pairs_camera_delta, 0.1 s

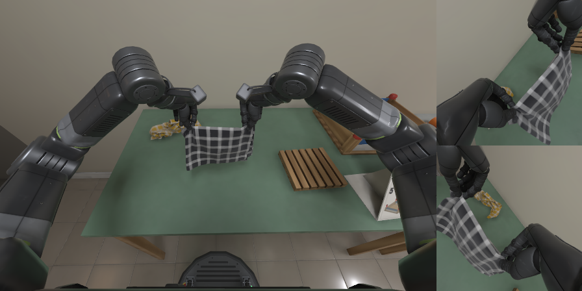R 90 -67 494, 0 67 74, -41 -68 61, 0, tips 18 33 125, 22 48 125, 5 48 126, -12 47 122, -28 49 109. L -89 -59 487, 0 67 74, -33 70 -63, 0, tips 17 -45 124, 21 -59 125, 3 -51 125, -13 -50 122, -27 -51 109. Base. Head 0 48. Camera 622, 0 -67 -74

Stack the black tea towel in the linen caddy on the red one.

R: position x=+23 y=-14 z=-8 rotation rx=-0.1 ry=-0.6 rz=-0.6 grip=+1 thumb thumb_x=-1 thumb_y=+20 thumb_z=-7 index index_x=-2 index_y=-11 index_z=-4 middle middle_x=+0 middle_y=-7 middle_z=-4 ring ring_x=+0 ring_y=+0 ring_z=+0 little little_x=+0 little_y=+1 little_z=+0 | L: position x=+23 y=-13 z=-9 rotation rx=+0.0 ry=-0.6 rz=-0.7 thumb thumb_x=+0 thumb_y=-14 thumb_z=-6 index index_x=-1 index_y=+8 index_z=-3 middle middle_x=+1 middle_y=+5 middle_z=-3 ring ring_x=+0 ring_y=+0 ring_z=+0 little little_x=+0 little_y=+0 little_z=+0 | base forward=+0 left=+0 turn_left=+0.0 | head pan=+0.1 tilt=-0.1
